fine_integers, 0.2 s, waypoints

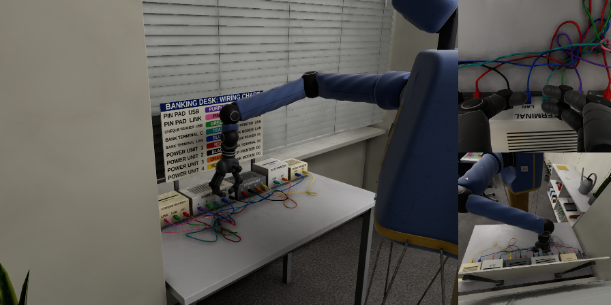R 809 -226 78, 7 3 -100, 45 89 6, 24, tips 0 -24 159, 15 22 160, -15 23 160. Camera 117 1081 721, 44 -85 -29, -89 -45 -2
80880,-22640,7774,7211,29930,692,2376,0,-2393,15869,1517,2198,16002,-1517,2268,16031

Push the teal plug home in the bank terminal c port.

82899,-20334,6081,7046,29908,723,2365,0,-2399,15873,1517,2226,16016,-1517,2278,16023
